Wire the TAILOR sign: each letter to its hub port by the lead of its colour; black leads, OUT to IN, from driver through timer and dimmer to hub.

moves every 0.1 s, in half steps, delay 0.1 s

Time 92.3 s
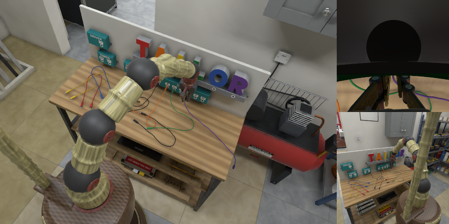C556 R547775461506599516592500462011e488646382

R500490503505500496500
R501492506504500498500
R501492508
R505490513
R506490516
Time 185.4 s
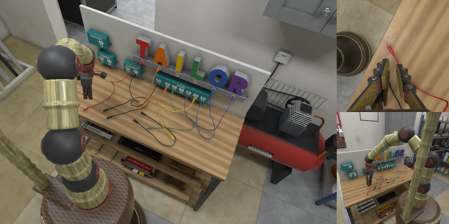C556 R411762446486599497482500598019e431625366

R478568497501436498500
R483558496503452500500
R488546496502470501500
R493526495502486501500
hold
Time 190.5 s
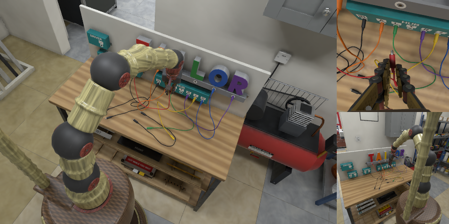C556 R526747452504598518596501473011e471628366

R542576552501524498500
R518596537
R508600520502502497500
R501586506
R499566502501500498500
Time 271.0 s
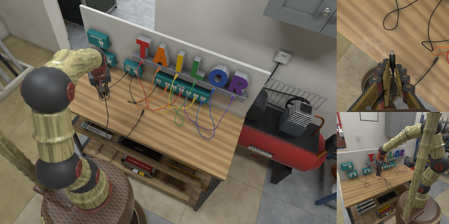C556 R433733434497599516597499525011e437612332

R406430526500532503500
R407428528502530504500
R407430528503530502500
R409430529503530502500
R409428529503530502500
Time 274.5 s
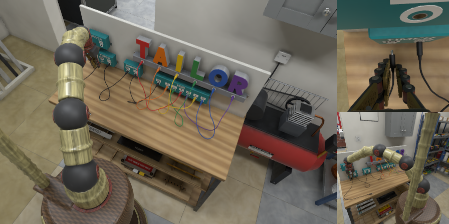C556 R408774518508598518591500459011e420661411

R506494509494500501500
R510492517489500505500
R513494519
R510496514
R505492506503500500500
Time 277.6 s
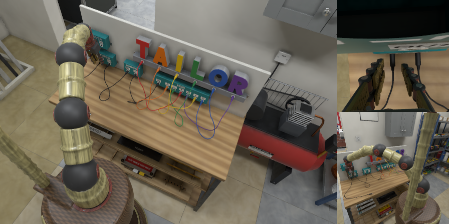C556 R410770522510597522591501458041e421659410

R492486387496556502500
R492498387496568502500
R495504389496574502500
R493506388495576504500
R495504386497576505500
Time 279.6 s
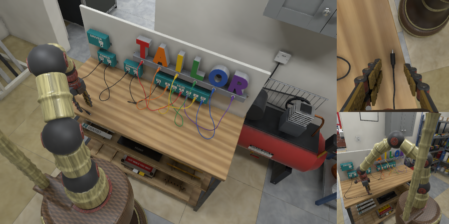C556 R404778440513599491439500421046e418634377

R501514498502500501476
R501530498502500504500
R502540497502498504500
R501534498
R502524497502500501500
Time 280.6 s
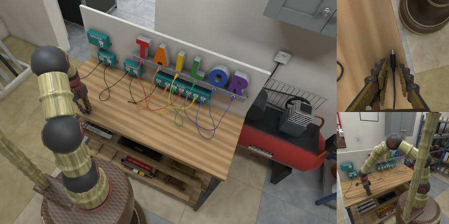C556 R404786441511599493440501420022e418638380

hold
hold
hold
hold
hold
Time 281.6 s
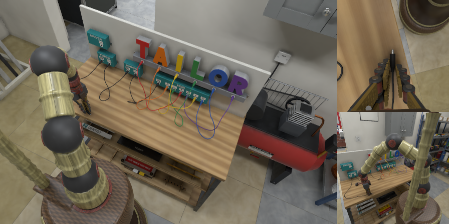C556 R404787441511599493440501420011e418638380

hold
R501474496497498500500
R501446496497492500500
R501412498500474500500
R503394500500454500500
R502386514498440499500
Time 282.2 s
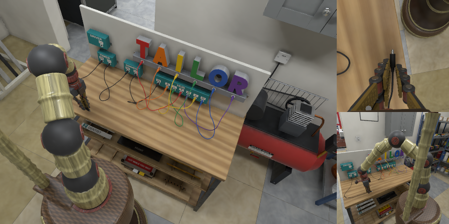C556 R404776440511599494450500414011e419633375

R504390532498436496500
R505410562498436496500
R506428585500436497500
R509450602500436497500
R511466610501436498500
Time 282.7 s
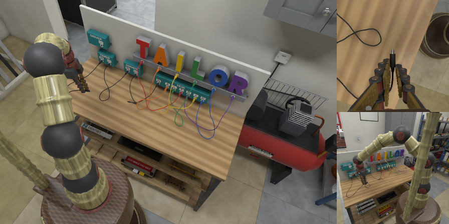C556 R405753454514599500503499400011e421626369

R511472610501436498500
R511474610501436498500
R509472609502436497500
R508474611504436498500
R509474612504436498500
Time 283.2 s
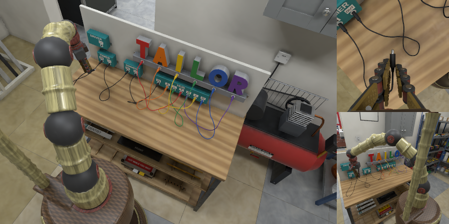C556 R407746486513599508560498420011e421634386

R513476610503436500500
R516478606503438500500
R517482598503446500500
R518486579503464500500
R519490557503482500500
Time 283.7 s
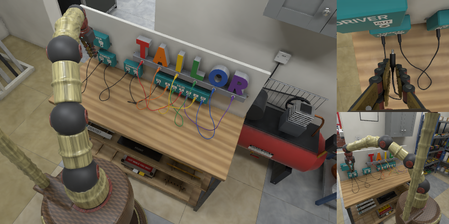C556 R410742511509599513589498455011e422644399

R512492528
R505494506503498500500
hold
hold
hold
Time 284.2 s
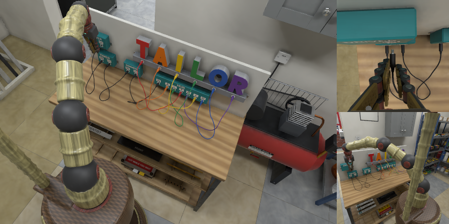C556 R412741516508599515591499459011e423648404

hold
hold
hold
R505494506500496503500
R510494514499492504500
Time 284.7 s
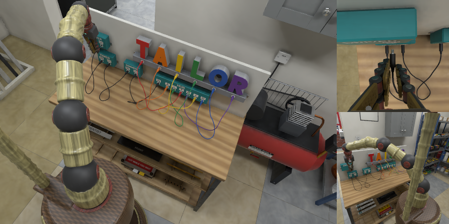C556 R412742517508599515591499459011e423648404

R512494518498492503500
R510496514
R505494506
R504494505503500500500
R505492506
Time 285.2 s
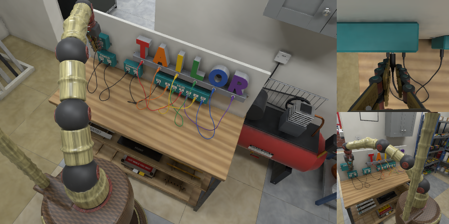C556 R414741520505599513593500463011e425652407

R506492509506500499500
R506490512
R508490513
R508490516
R508490516
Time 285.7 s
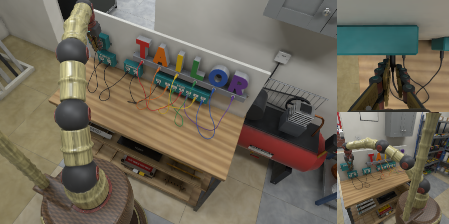C556 R415741522505599514593500463011e425653409

R507490515
R508490516
R509490519508500499500
R509492519
hold
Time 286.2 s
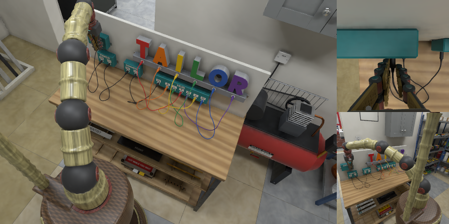C556 R415741522505599513593500463012e425655410

R507492515
hold
hold
R504492505511500495500
R500492500513498495511
R500492497512498496500
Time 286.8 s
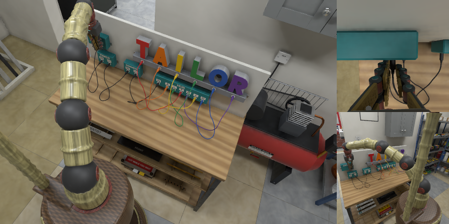C556 R415741523507598516593500463011e425654410

hold
hold
hold
hold
hold
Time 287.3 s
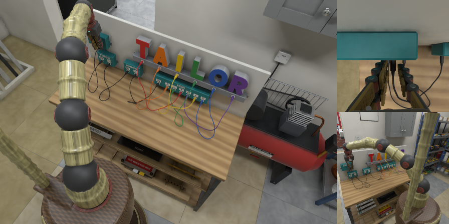C556 R415741523507598520593500463022e425650406

hold
R502492494500500500538
R500474486
R504448471
R510426444
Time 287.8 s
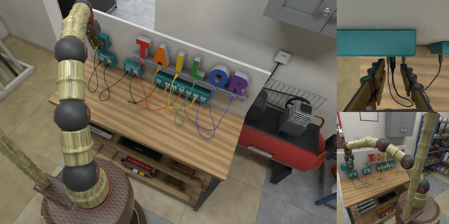C556 R415738522507598520593500463036e425649405

R521418422
R531422407
R536428403
R539436403
R540436401
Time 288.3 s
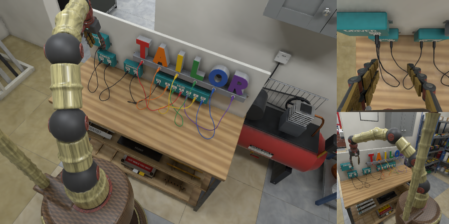C556 R422718499507598521593501464060e430627382

R541438400
R541434400
R541436400
R541434400
R541436400
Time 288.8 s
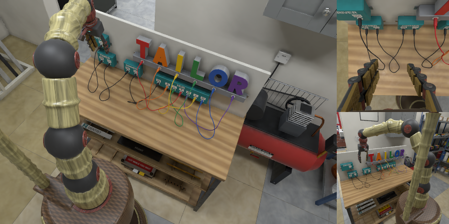C556 R432703474507598521593501464060e435615356

R540434398
R540436401
R540436401
R539438403
R537440409
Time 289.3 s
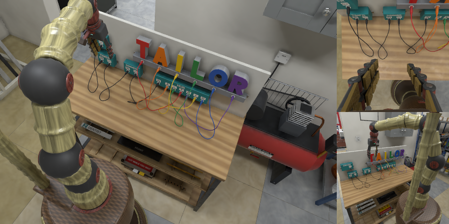C556 R441689452507598521593501464060e437609336

R531450424
R525462444
R513480468
R506490487
hold
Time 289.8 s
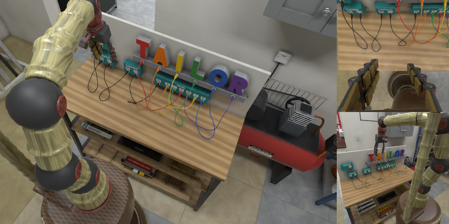C556 R446680438507598520593501464060e437607319

hold
hold
hold
hold
R502496494
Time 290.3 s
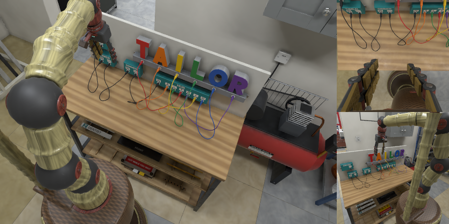C556 R446680438507598520593500463060e437607319

hold
hold
hold
hold
hold
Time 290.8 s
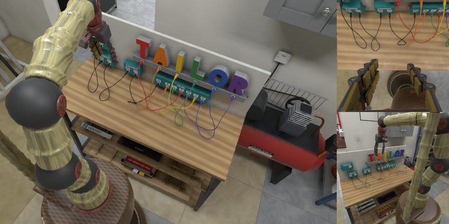C556 R446680438507598520593500463060e437607319

hold
hold
hold
hold
hold
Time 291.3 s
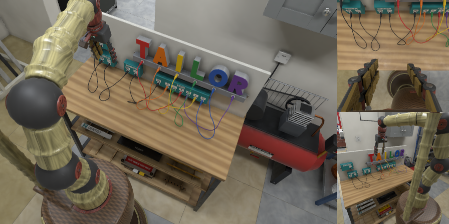C556 R446680438507598520593500463060e437607319

done
